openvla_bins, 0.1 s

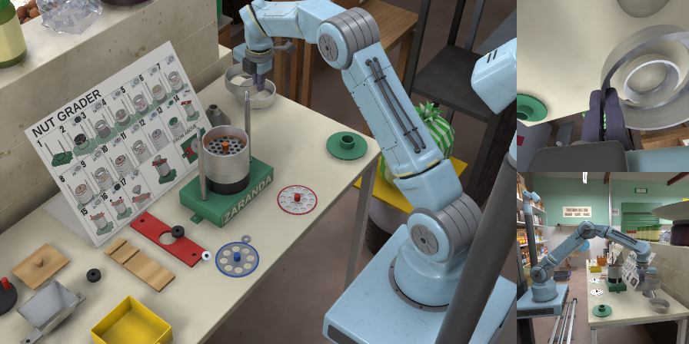R 2 -222 1606, 0 71 70, -68 -52 52, 3. Base. Camera 1091, 0 -71 -70

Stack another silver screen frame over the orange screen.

122 134 111 128 128 128 0 128 128 128
